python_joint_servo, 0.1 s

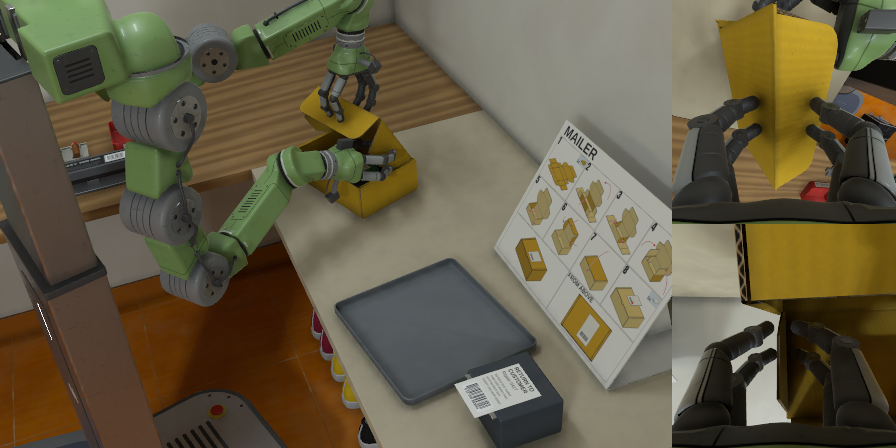R joints -24 -17 17 104 -20 -45 -45, 588 -65 117, 94 6 -33, -5 100 2, 18, tips 18 -18 146, 18 16 146, -18 16 146, -18 -17 146. L joints -18 30 66 11 69 -155 90, 569 30 204, -15 0 -99, -99 -9 14, 55, tips 19 36 146, 18 -35 146, -18 -35 146, -18 36 147. Torso joints 700. Base. Camera -310 -1411 1134, 40 70 -59, 83 -55 -10
right.servo_j([-0.415, -0.292, 0.303, 1.817, -0.341, -0.793, -0.785])
right.gripper.move(0.018)
right.move_thumb(0.018, -0.018, 0.146)
right.move_index(0.018, 0.016, 0.146)
right.move_middle(-0.018, 0.016, 0.146)
right.move_ring(-0.018, -0.017, 0.146)
left.servo_j([-0.308, 0.529, 1.156, 0.196, 1.210, -2.710, 1.571])
left.gripper.move(0.055)
left.move_thumb(0.019, 0.036, 0.146)
left.move_index(0.018, -0.035, 0.146)
left.move_middle(-0.018, -0.035, 0.146)
left.move_ring(-0.018, 0.036, 0.147)
torso.move(0.700)
base.move(0.000, 0.000, 0.000)

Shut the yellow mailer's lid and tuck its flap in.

right.servo_j([-0.433, -0.337, 0.305, 1.861, -0.361, -0.805, -0.759])
right.gripper.move(0.023)
right.move_thumb(0.018, -0.020, 0.146)
right.move_index(0.018, 0.020, 0.146)
right.move_middle(-0.018, 0.020, 0.146)
right.move_ring(-0.018, -0.020, 0.146)
left.servo_j([-0.308, 0.525, 1.158, 0.199, 1.209, -2.709, 1.570])
left.move_thumb(0.019, 0.035, 0.146)
left.move_ring(-0.018, 0.035, 0.147)
base.move(0.000, 0.000, -0.001)
